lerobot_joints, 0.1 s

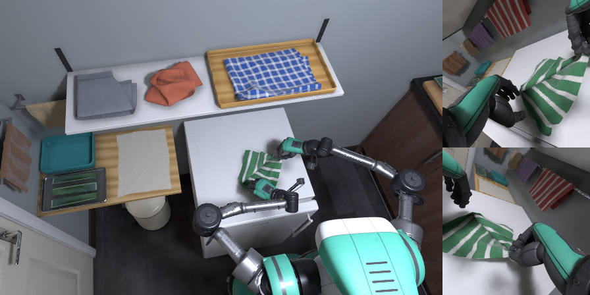R joints 94 40 -91 93 93 -37 -2, 573 -9 103, 6 23 -97, 59 78 22, 0, tips 15 37 125, 21 51 126, 4 48 126, -13 47 122, -28 49 110. L joints 98 40 -99 131 44 -110 126, 438 124 90, 19 7 -98, -77 -60 -19, 36, tips 15 -21 125, 21 -73 126, 4 -71 125, -13 -73 122, -28 -74 110. Torso joints 236. Base. Camera 19 432 1360, 45 -13 -88, -19 -98 4
{"right_j1.pos": 94.0, "right_j2.pos": 40.1, "right_j3.pos": -91.4, "right_j4.pos": 93.0, "right_j5.pos": 93.4, "right_j6.pos": -36.7, "right_j7.pos": -2.1, "right_grip.pos": 0, "right_thumb_x.pos": 15.0, "right_thumb_y.pos": 36.9, "right_thumb_z.pos": 124.9, "right_index_x.pos": 21.1, "right_index_y.pos": 50.8, "right_index_z.pos": 125.7, "right_middle_x.pos": 4.2, "right_middle_y.pos": 47.6, "right_middle_z.pos": 126.1, "right_ring_x.pos": -12.6, "right_ring_y.pos": 47.0, "right_ring_z.pos": 121.9, "right_little_x.pos": -28.0, "right_little_y.pos": 49.3, "right_little_z.pos": 109.6, "left_j1.pos": 98.2, "left_j2.pos": 39.9, "left_j3.pos": -99.4, "left_j4.pos": 131.3, "left_j5.pos": 44.2, "left_j6.pos": -110.4, "left_j7.pos": 125.6, "left_grip.pos": 37, "left_thumb_x.pos": 14.9, "left_thumb_y.pos": -21.2, "left_thumb_z.pos": 124.6, "left_index_x.pos": 21.0, "left_index_y.pos": -72.7, "left_index_z.pos": 125.8, "left_middle_x.pos": 3.8, "left_middle_y.pos": -71.1, "left_middle_z.pos": 125.3, "left_ring_x.pos": -12.7, "left_ring_y.pos": -73.5, "left_ring_z.pos": 122.2, "left_little_x.pos": -28.0, "left_little_y.pos": -74.5, "left_little_z.pos": 109.5, "t1.pos": 235.6, "forward.pos": 0.0, "left.pos": 0.0, "turn_left.pos": 0.0}

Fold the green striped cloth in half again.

{"right_j1.pos": 92.2, "right_j2.pos": 39.8, "right_j3.pos": -89.3, "right_j4.pos": 90.7, "right_j5.pos": 99.2, "right_j6.pos": -38.2, "right_j7.pos": -8.7, "right_grip.pos": 0, "right_thumb_x.pos": 16.4, "right_thumb_y.pos": 49.6, "right_thumb_z.pos": 120.3, "right_index_x.pos": 20.2, "right_index_y.pos": 43.8, "right_index_z.pos": 123.0, "right_middle_x.pos": 4.5, "right_middle_y.pos": 43.4, "right_middle_z.pos": 123.9, "right_ring_x.pos": -12.6, "right_ring_y.pos": 46.4, "right_ring_z.pos": 121.8, "right_little_x.pos": -27.7, "right_little_y.pos": 50.1, "right_little_z.pos": 109.6, "left_j1.pos": 99.8, "left_j2.pos": 38.1, "left_j3.pos": -102.0, "left_j4.pos": 129.3, "left_j5.pos": 47.4, "left_j6.pos": -107.8, "left_j7.pos": 129.2, "left_grip.pos": 46, "left_thumb_x.pos": 14.7, "left_thumb_y.pos": -17.2, "left_thumb_z.pos": 123.9, "left_index_x.pos": 20.6, "left_index_y.pos": -76.3, "left_index_z.pos": 125.3, "left_middle_x.pos": 3.8, "left_middle_y.pos": -76.5, "left_middle_z.pos": 125.3, "left_ring_x.pos": -12.8, "left_ring_y.pos": -76.8, "left_ring_z.pos": 121.8, "left_little_x.pos": -27.6, "left_little_y.pos": -78.2, "left_little_z.pos": 109.0, "t1.pos": 235.2, "forward.pos": -0.1, "left.pos": -0.2, "turn_left.pos": 0.0}
